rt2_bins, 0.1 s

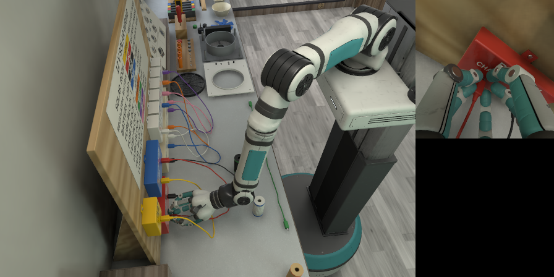R 683 281 113, 91 0 -41, -12 -95 -28, 22, tips 0 -18 146, 17 -6 146, 10 14 146, -11 17 147, -19 -8 146. Base. Camera 561 768 1059, -1 -65 -76, -100 8 -5

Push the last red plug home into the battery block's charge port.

0 125 128 128 128 125 128 194 128 128 128 129 128 128 129 129 128 127 129 128 128 128 128 128 128 128
